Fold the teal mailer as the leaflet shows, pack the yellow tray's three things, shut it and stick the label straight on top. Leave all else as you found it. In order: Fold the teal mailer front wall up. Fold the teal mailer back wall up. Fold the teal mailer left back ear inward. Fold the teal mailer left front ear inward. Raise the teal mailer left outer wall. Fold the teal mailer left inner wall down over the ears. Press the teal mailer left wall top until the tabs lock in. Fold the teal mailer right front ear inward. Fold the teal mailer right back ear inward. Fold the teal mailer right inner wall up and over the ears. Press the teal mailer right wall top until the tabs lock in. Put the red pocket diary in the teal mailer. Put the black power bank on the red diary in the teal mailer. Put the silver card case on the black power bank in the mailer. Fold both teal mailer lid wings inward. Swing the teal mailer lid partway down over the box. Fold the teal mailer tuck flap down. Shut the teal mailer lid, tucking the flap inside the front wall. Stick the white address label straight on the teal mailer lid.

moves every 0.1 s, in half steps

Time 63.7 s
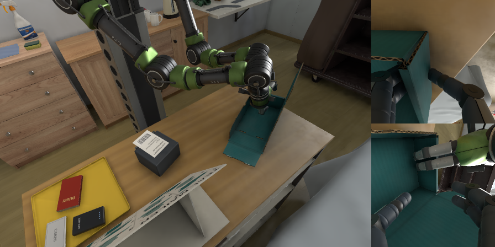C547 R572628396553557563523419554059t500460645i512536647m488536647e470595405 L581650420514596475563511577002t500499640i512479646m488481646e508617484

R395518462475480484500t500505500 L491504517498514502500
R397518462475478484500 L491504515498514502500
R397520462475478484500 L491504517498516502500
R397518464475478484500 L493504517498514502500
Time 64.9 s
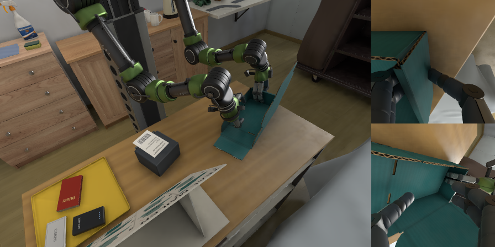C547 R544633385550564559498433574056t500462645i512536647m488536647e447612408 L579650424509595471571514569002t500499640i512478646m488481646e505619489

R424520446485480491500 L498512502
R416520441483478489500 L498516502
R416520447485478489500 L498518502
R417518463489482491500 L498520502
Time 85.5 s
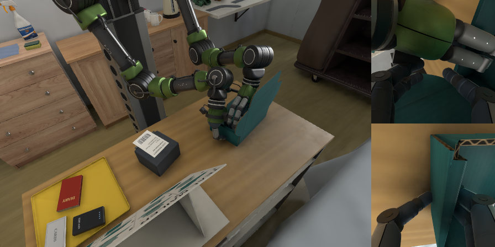C547 R528649368530595494562485577003t500493643i512513643m488512647e445615417 L532627363453552428531586541027t500523646i512478647m488478647e511609467

L479530480
L492532495498500502500
L500530502
L504532506t500504501
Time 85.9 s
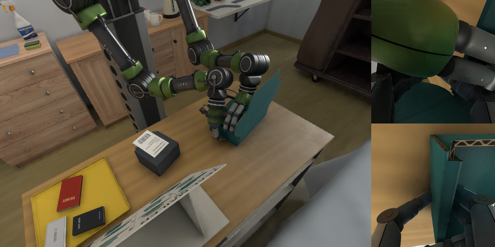C547 R528649368530595494562485577003t500492643i512513643m488511647e445615417 L530631360452550428530587540021t500517644i512478647m488478647e510609466

L506536506t500508502
L505540508t500513503
Ri500476485m500481492 L505544508t500518505
L505548508t500523507
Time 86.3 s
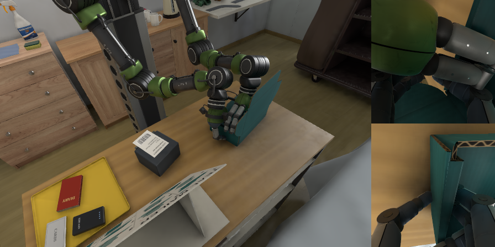C547 R528649368530595494562486577003t500492643i512513643m488512647e445615417 L531633361452550427530587540012t500507640i512478647m488478647e510609467

L506548506t500529508
L504544504t500535509
Lt500542510
Lt500547510
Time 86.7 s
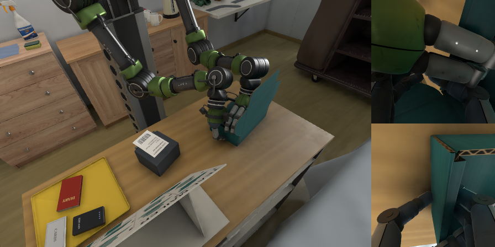C547 R528649368530595494562486577003t500493643i512514644m488512648e445615417 L532635362453550427530587539006t500502637i512478647m488478647e510610468

Rt500520490i500475484m500479491 Lt500551510
Lt500553509
Lt500553509
hold
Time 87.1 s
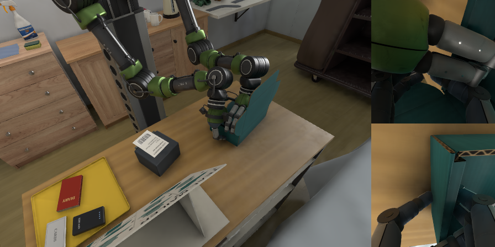C547 R528649368530595494562486577003t500493643i512514644m488512648e445615417 L532634362453550427531587539009t500505639i512478647m488478647e510609468

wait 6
Rt500519491m500479490
hold
hold
hold
hold
hold
L502524504t500549507m500501500
L502502504t500558505i500492500m500493500
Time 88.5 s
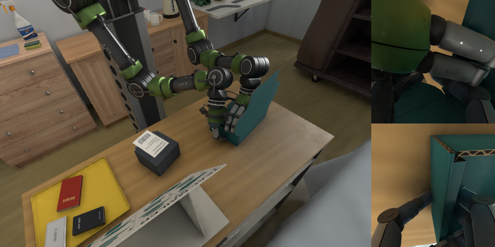C547 R528649368530595494562486577003t500493643i512514644m488512648e445615417 L532634362453550427531587540011t500507641i512478647m488478647e510609467

L502482504t500562502i500486500m500486500
L505468510t500558500
L514466521502500500500t500549497
L527468536504498496500
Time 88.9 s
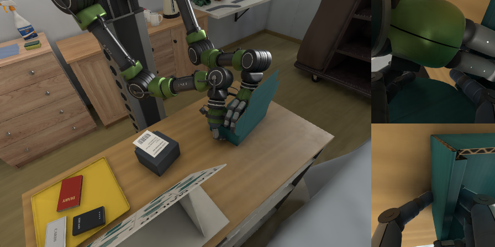C547 R528649368529595494562486577003t500494643i512515644m488513648e445615417 L531628361452550427530587539050t500534646i512467647m488466647e511609466

Rt500516492i500474483m500476489 L548476558509498493500i500498500
L562484573511500491500t500523496
L570480580511500489500t500485502
L568484580511500489500t500473503
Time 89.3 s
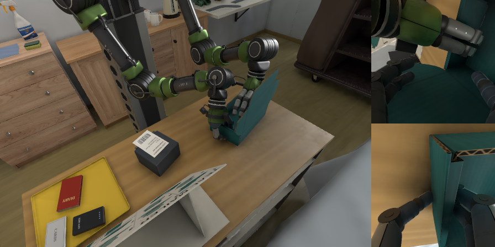C547 R528649368529595494562486577003t500494643i512514644m488513648e445615417 L541624372455555430534583544083t500564643i512464647m488464647e514609469

L550490558509500491500t500473502
hold
hold
hold
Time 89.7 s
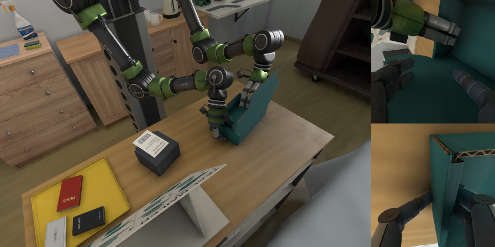C547 R528649368529595494562486577003t500494643i512514644m488513648e445615417 L547623379457560432537580547057t500539645i512464647m488464647e516609471

hold
R498498502500502500500t500513494i500480488m500482492 L512500529505498482500t500496500i500504500m500504500
R498498506500506502500t500504498i500493497m500494498 L524500554509498463500
R497496508500508502500t500499500i500501500m500501500 L534500575516498447500t500485497i500512498m500512498
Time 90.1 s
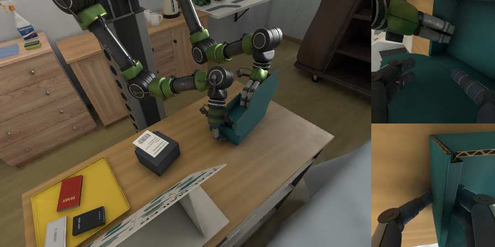C547 R528649368529595494562486577003t500493643i512514644m488513648e445615417 L549623381461562433540578548053t500536645i512465647m488466647e514611473

R497494508498508502500t500498500i500502500m500502500 L536498581521500441500t500497500i500503500m500503500
R496484506498508502500t500497500i500503500m500503500 L540500579529504440500t500501500i500499500m500499500
R494470506t500496500i500503500m500504499 L546502578537510443500
R492452503498504502500t500483501i500514501m500514498 L554502575546514447500t500503501
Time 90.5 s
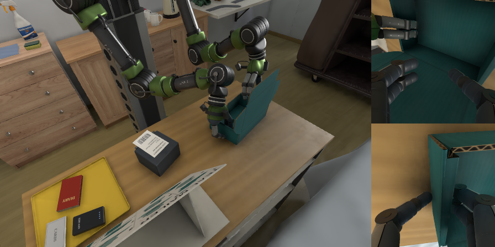C547 R527647369528596492566487574010t500490643i512518644m488517648e446615418 L557624396486582444565550557046t500532645i512469647m488469646e510614477

R492436503496500502500t500475502i500523502m500519498 L562504575556518454500
R490424499492496501500t500470502i500529502m500525499 L565504571556518456500
R489418491490490501500t500471501i500531501m500526499 L561504565549520460500
R488418469489478507500t500478500m500520499 L544504550535516469500
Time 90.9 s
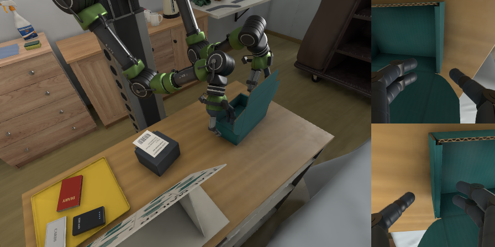C547 R526637369527596489566490575059t500463646i512542647m488537647e448614417 L566625407502595468578518560048t500533646i512468647m488468646e509613475

R490422447491470515500i500510500 L526502532520510477500
R494444451493474515500i500501500
R496470470i500496500m500502500 L504500506502502494500
hold
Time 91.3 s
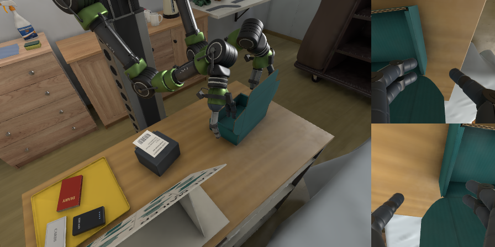C547 R525626362522597488554498584090t500446645i512555647m488552646e452611414 L572625412513597479583502556048t500533646i512468647m488468646e508614476

hold
R498498502
hold
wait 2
R496500502
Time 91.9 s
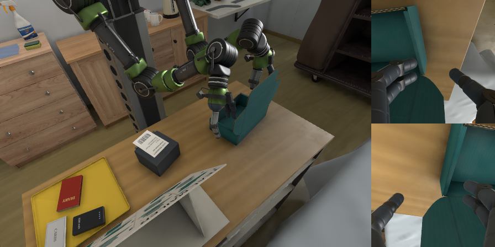C547 R525625362522597488554499584090t500446645i512553647m488553646e452611414 L572625412513597479583501556048t500533646i512468647m488468646e508614476

hold
hold
R498498502
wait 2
R498494502 L498496500
R498484500e500484498 L498484500e502482498
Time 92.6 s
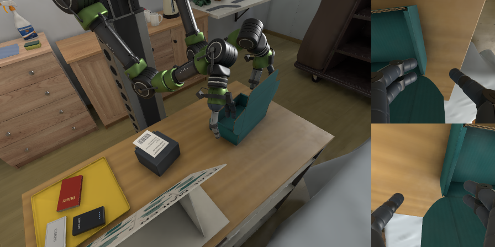C547 R525625362522597488554499584090t500446645i512553647m488553646e452611414 L572625412513597479583501556048t500533646i512468647m488468646e508614476

R498466500e500466498 L498466500e502464498
R498448500e502450498 L498446502e502448498
R498434502e504442496 L498434502e504442494
R498432502e506442496 L498432502e504442494
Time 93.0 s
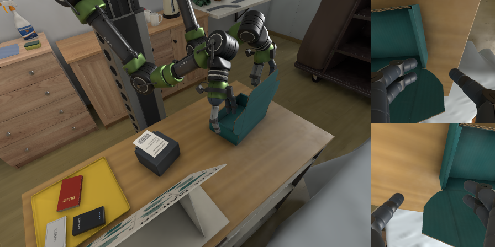C547 R525618362522597488554499584090t500446645i512553647m488553646e452605414 L572618412513597479583501556048t500533646i512468647m488468646e508608476

R498438502e504444498 L498440502e502444496
R500444502e502446498 L498444500e502446498
R500448500e500446498 L498448500e500446498
R500448502e500446498 L498448500e500446498
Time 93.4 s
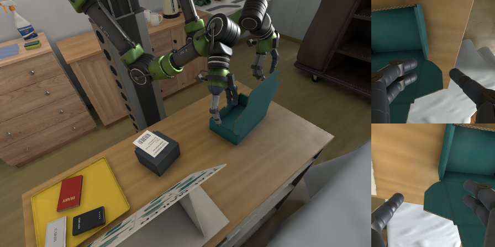C547 R525608362522597488554499584090t500446645i512553647m488553646e452596413 L572608412513597479583501556048t500533646i512468647m488468646e508599475

R498452502e498446500 L498452502e500446500
R498462502e496452502 L498462502e498452504
hold
hold
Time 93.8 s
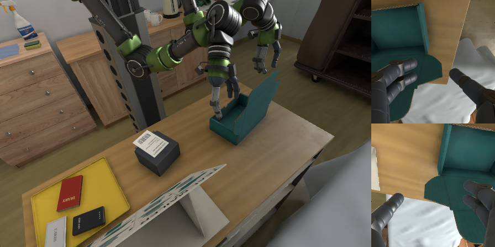C547 R525602362522597488554499584090t500446645i512553647m488553646e452588414 L572602412513597479583501556048t500533646i512468647m488468646e508591476

hold
R498498500
hold
hold
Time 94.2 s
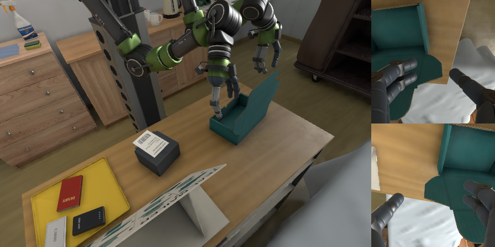C547 R525602362522597488554499584090t500446645i512553647m488553646e452587414 L572602412513597479583501556048t500533646i512468647m488468646e508591476

R458520503502508500500t500499500i500501500m500501500 L509514519485494517500
R418544502504516502500 L519530536469486532500
R384566501506522504500 L528538548458480545500
R375570502506524504500t500499500 L530532549452476548500
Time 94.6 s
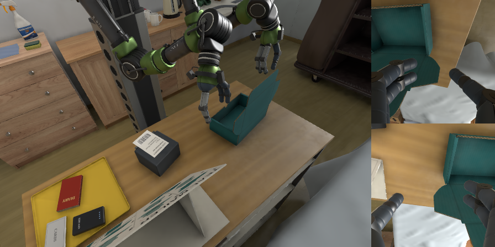C547 R515608362520597488559498580091t500446645i512554647m488553646e444592415 L574606416501594467578520559048t500533646i512468647m488468646e510592481

R374568500506522504500 L529524542452474548500
R372564494506522504500 L527514538452472548500
R371556486506522506500 L525504534452472546500
R371548480506522506500 L524496530452472546500
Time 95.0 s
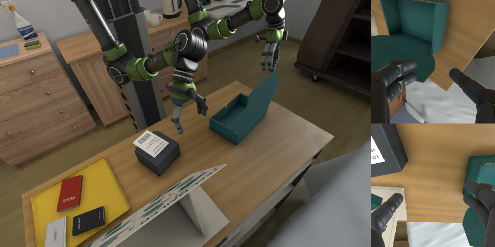C547 R494619361516598489569497572091t500445645i512554647m488554646e428598420 L578609422484579441558556559048t500533646i512468647m488468646e515593490

R372538472508524507500 L524486526450472546500
R370530466508522507500 L522476522450470546500
R369520456508522507500 L521468520450470544500
R368514449506520506500 L519462516453472542500
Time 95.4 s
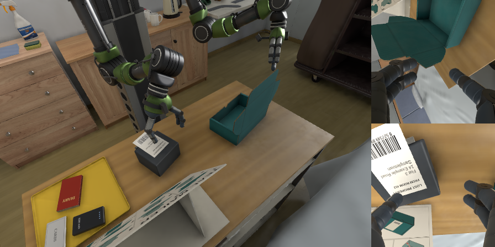C547 R475624356512599491577496564091t500445645i512554647m488554646e418600423 L582606425478557421534580549048t500533646i512468647m488468646e517594496

R368508443504518506500 L513470511466480529500
R368504441504516504500
R366502439504516504500
R367500437504516504500
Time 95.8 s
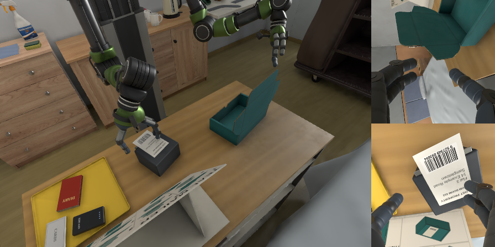C547 R451626346509599494584496554091t500445645i512554647m488554646e413600424 L584601426479538410515592536048t500533646i512468647m488468646e518594499

R367500437504518506500
R369500437504518506500
R369500437504518506500
R369500437504516504500
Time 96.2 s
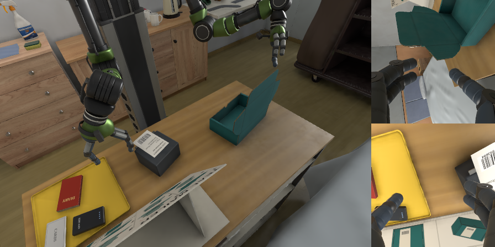C547 R429626335506600496589497545091t500445645i512554647m488554646e412600421 L584601426479538410515592536048t500533646i512468647m488468646e518594499

R366500439504516504500
R368504439504516506500
R374518442504516506500
R382534445504516506500
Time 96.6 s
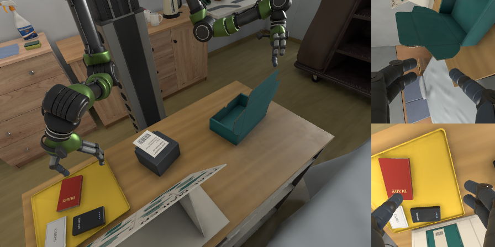C547 R407627325503600498593498537091t500445645i512554647m488554646e410599413 L584601426479538410515592536048t500533646i512468647m488468646e518594499

R394562449504516504500
R407578457502514504500
R438564471502510504500
hold
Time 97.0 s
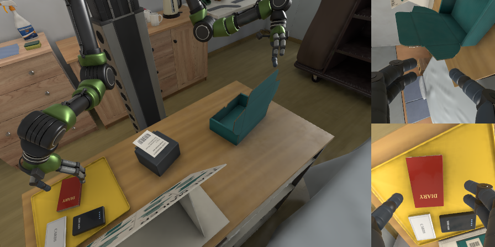C547 R391638318501600501596499529091t500445645i512554647m488554646e407598407 L584601426479538410515592536048t500533646i512468647m488468646e518594499

R490512495
hold
R500500502498500500500
hold
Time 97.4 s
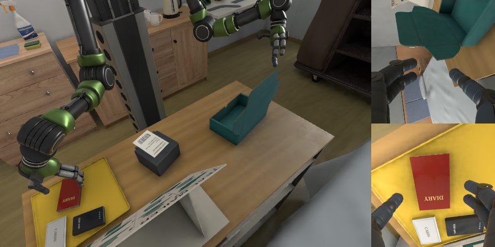C547 R390639317500600501596500528091t500445645i512554647m488554646e407597407 L584601426479538410515592536048t500533646i512468647m488468646e518594499

R498512502t500505500i500495500m500495500
R496534500
R496552500t500505500i500495500
R498556502t500508500i500494500m500493500
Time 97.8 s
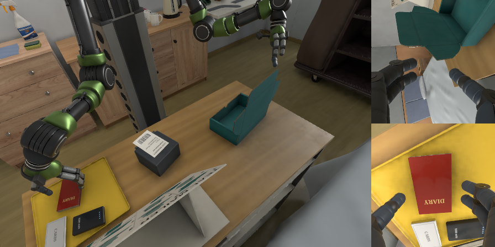C547 R390644317500600500596500528083t500449645i512550647m488549646e407598408 L584601426479538410515592536048t500533646i512468647m488468646e518594499

R498542502t500501500i500499500m500499500
R498524502
hold
hold
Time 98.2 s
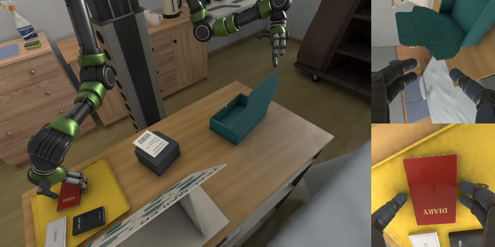C547 R389649317500600500596500528079t500451645i512548647m488548646e407598408 L584601426479538410515592536048t500533646i512468647m488468646e518594499

hold
Rt500504500i500496500m500495500
Rt500505500i500495500m500494500
Rt500505500i500495500
Rt500505500i500495500m500495500
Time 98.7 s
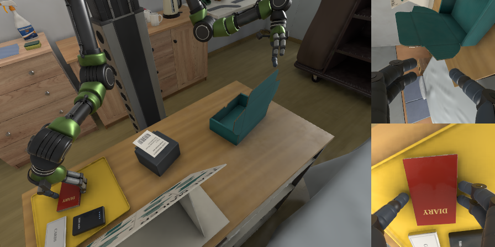C547 R389650317500600500596500528072t500455645i512544647m488543646e407598408 L584601426479538410515592536048t500533646i512468647m488468646e518594499

Rt500505500i500495500m500495500
Rt500505500i500495500m500495500
Rt500505500i500495500m500495500
Rt500499500i500499500m500500501
Rt500506500i500496500m500495500
Rt500513498i500491499m500490499
Rt500519497i500487499m500486498
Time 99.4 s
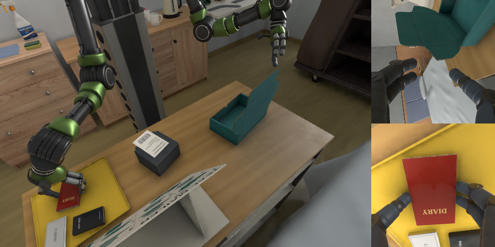C547 R389650317500600500596500528063t500460645i512540647m488540647e407598408 L584601426479538410515592536048t500533646i512468647m488468646e518594499

Ri500487498
Rt500517497i500485498m500485498
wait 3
R500494502
R500468502
R502436502
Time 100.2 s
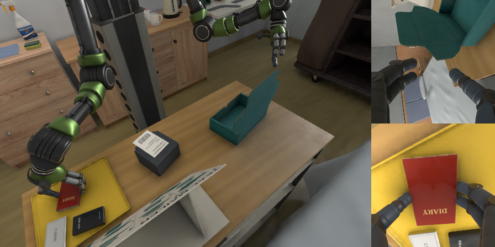C547 R389649317500600500596500528062t500461645i512540647m488540647e407598408 L584601426479538410515592536048t500533646i512468647m488468646e518594499

R513412507
R531404516500498500500
R556408528500494500500
R579418540500492500500
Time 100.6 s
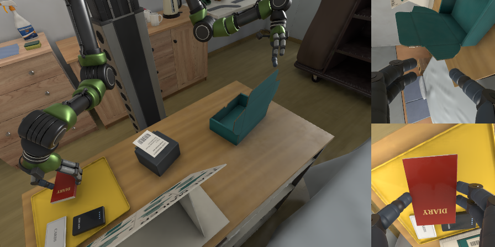C547 R394634319500600500596500529062t500461645i512540647m488540647e408598408 L584601426479538410515592536048t500533646i512468647m488468646e518594499

R598440550502490500500
R612464557502490500500
R620482560502490498500
R624492562500488498500
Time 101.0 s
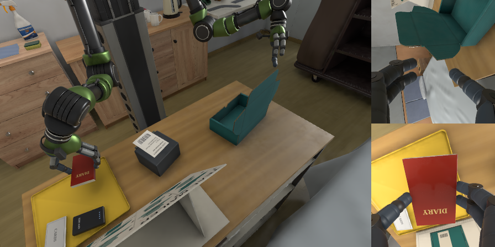C547 R411626327500600500594500535062t500461645i512540647m488540647e411599413 L584601426479538410515592536048t500533646i512468647m488468646e518594499

R626496562500488498500
R627496562500488498500
R627498562498486500500
R626498562496484498500
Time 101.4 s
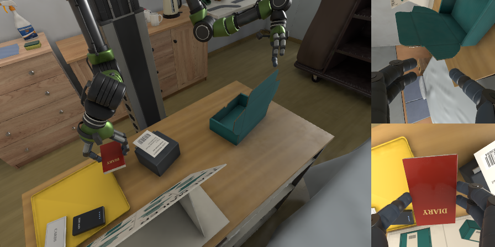C547 R432626337500600499591500541062t500461645i512540647m488540647e414600418 L584601426479538410515592536048t500533646i512468647m488468646e518594499

R626498562492480497500
R625498564488478495500
R625496564487476493500
R625496564487476491500
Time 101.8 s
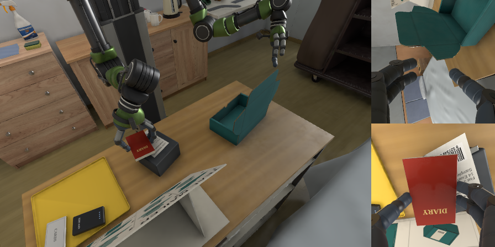C547 R454625347502600493586502552062t500461645i512540647m488540647e416600422 L584601426479538410515592536048t500533646i512468647m488468646e518594499

R626498562489476491500
R626500562491476491500
R626500560493478491500
R626500560495480490500
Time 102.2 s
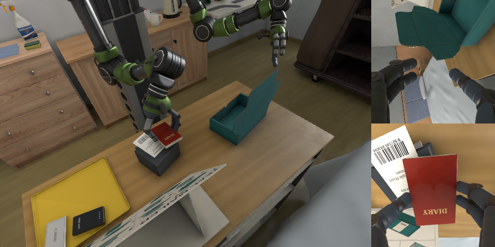C547 R475625357507599487578502563062t500461645i512540647m488540647e419600424 L584601426479538410515592536048t500533646i512468647m488468646e518594499

R624500560497480490500
R624502560499482490500
R624504562501482492500
R626504560502484494500
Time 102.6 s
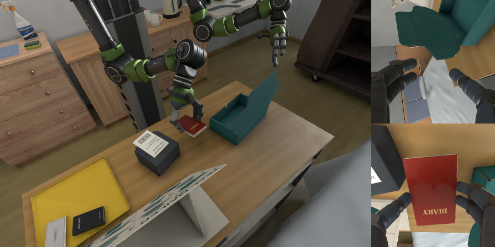C547 R496626367513598487571500571062t500461645i512540647m488540647e427598423 L584601426479538410515592536048t500533646i512468647m488468646e518594499

R626504560504486496500
R626504560506488496500
R626506560508490499500
R624506560508492501500
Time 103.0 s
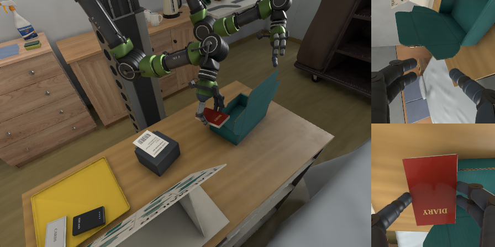C547 R515627376515598490566498575062t500461645i512540647m488540647e441594422 L585601426479538410515592536048t500533646i512468647m488468646e518594499

R624506558510496505500
R620508558509500507500
R606516555511506513500
R585522547511510515500
